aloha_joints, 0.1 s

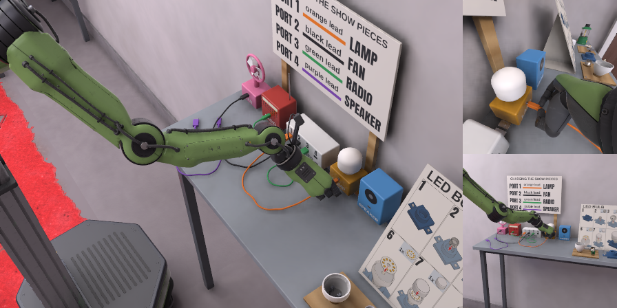R joints 22 36 52 -48 95, 554 -583 24, 48 2 -88, -1 -100 -3, 0, tips 15 37 106, 18 55 110, 7 44 63, -10 42 56. Torso joints 824. Base. Camera -80 -1203 1127, 34 58 -74, 81 -59 -8
[0.381, 0.624, 0.915, -0.839, 1.660, 0.00, 0.015, 0.037, 0.106, 0.018, 0.055, 0.110, 0.007, 0.044, 0.063, -0.010, 0.042, 0.056, 0.824, 0.000, 0.000, 0.000]

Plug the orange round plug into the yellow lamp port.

[0.423, 0.616, 0.878, -0.827, 1.635, 0.00, 0.021, 0.059, 0.092, 0.023, 0.033, 0.092, 0.007, 0.044, 0.063, -0.010, 0.042, 0.056, 0.824, 0.000, 0.000, -0.001]
